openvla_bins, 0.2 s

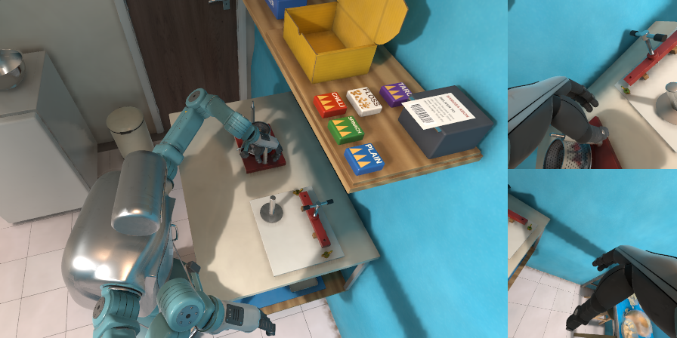R -25 349 738, -1 61 80, 100 6 -4, 96, tips 15 -12 123, 21 106 124, 4 106 125. L 50 -39 1234, -1 58 81, -96 21 -17, 41, tips 15 -18 124, 24 -74 125, 7 -74 125. Base. Camera 1144, 1 -61 -80

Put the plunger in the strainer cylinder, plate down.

128 128 128 128 128 128 255 128 128 128 128 128 128 128 128 128 129 156 108 126 129 129 106 128 127 128 128 128 128 128 128 128 128 128 128
